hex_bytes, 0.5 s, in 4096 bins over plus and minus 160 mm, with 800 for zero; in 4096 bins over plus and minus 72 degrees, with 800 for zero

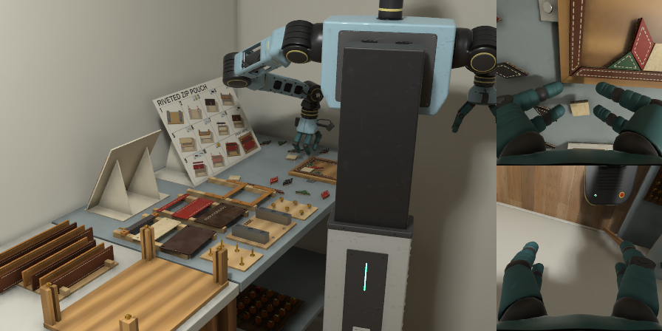R 695 544 1753, 0 100 0, -96 0 27, 112, tips 19 -66 131, 19 66 131, -19 66 131, -19 -66 131. L 203 710 1999, -4 100 3, -46 0 -89, 38, tips 19 27 112, 19 -27 112, -19 -28 112, -19 28 112. Base. Camera 739, 0 35 94, 100 0 0

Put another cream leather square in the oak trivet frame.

8028057FE8008008000008008008008008008008008008008008008005548108707F87D67D2A76800800800800800800800800800800800800800800800
